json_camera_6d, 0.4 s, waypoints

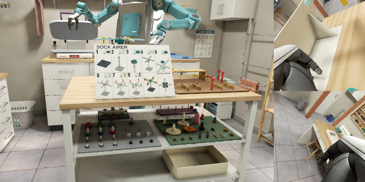R -546 -540 1784, -5 97 23, -59 15 -79, 27, tips 15 18 124, 15 76 125, 6 44 75. L 104 -224 1352, -2 96 27, 52 -22 83, 28, tips 15 -17 124, 15 -77 126, 6 -43 74. Base. Camera 1208, 2 -96 -27
{"right": {"position": [-0.546, -0.540, 1.784], "rotation": [0.807, 0.176, -0.564, -0.589, 0.153, -0.794], "gripper": 0.027, "thumb": [0.015, 0.018, 0.124], "index": [0.015, 0.076, 0.125], "middle": [0.006, 0.044, 0.075]}, "left": {"position": [0.104, -0.224, 1.352], "rotation": [-0.856, -0.155, 0.494, 0.517, -0.220, 0.827], "gripper": 0.028, "thumb": [0.015, -0.017, 0.124], "index": [0.015, -0.077, 0.126], "middle": [0.006, -0.043, 0.074]}, "base": [0.000, 0.000, 0.000]}

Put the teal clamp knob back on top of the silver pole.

{"right": {"position": [-0.546, -0.540, 1.784], "rotation": [0.807, 0.176, -0.564, -0.589, 0.153, -0.794], "gripper": 0.027, "thumb": [0.015, 0.017, 0.124], "index": [0.015, 0.076, 0.125], "middle": [0.006, 0.044, 0.075]}, "left": {"position": [0.104, -0.224, 1.352], "rotation": [-0.856, -0.155, 0.493, 0.517, -0.220, 0.827], "gripper": 0.073, "thumb": [0.015, 0.006, 0.125], "index": [0.019, -0.101, 0.125], "middle": [0.005, -0.087, 0.124]}, "base": [0.000, 0.000, 0.000]}
